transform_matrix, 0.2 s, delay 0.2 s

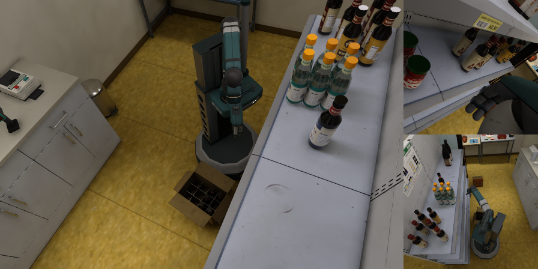R 401 -209 1136, -4 3 -100, 83 -55 -5, 54, tips 15 12 124, 21 81 125, 4 81 126. Base. Camera 900 -599 2104, -49 21 -85, 53 84 -10
matrix: 0.554 0.831 -0.042 0.401 0.832 -0.553 0.029 -0.209 0.001 -0.051 -0.999 1.136; gripper: 0.054; thumb: 0.015 0.012 0.124; index: 0.021 0.081 0.125; middle: 0.004 0.081 0.126
base: 0.000 0.000 0.000

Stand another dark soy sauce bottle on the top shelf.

matrix: 0.555 0.831 -0.043 0.401 0.832 -0.555 0.028 -0.209 -0.001 -0.051 -0.999 1.105; thumb: 0.015 0.013 0.124
